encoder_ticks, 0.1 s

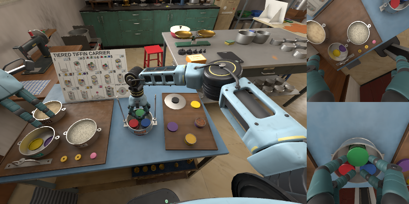R joints 91 14 -108 70 -75 78 -26, 503 -43 71, -15 3 -99, -19 -98 0, 44, tips 19 -30 131, 19 30 131, -19 12 128, -19 -12 127. L joints 104 63 -82 104 -78 109 -89, 444 291 293, 0 0 -100, -68 -73 0, 112, tips 19 86 119, 19 -87 118, -19 -85 119, -19 86 119. Torso joints 664. Base. Head -15 48. Camera 131 -19 582, 64 -17 -75, -26 -97 0
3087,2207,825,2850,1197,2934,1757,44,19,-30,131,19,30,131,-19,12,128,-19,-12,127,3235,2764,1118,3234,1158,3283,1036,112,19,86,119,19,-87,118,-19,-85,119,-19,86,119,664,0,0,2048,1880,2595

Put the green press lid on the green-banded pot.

3076,2204,820,2845,1190,2922,1756,29,19,-19,129,19,13,127,-19,12,128,-19,-12,127,3235,2764,1118,3235,1158,3283,1036,112,19,87,118,19,-86,119,-19,-86,118,-19,87,118,664,0,0,2048,1880,2595
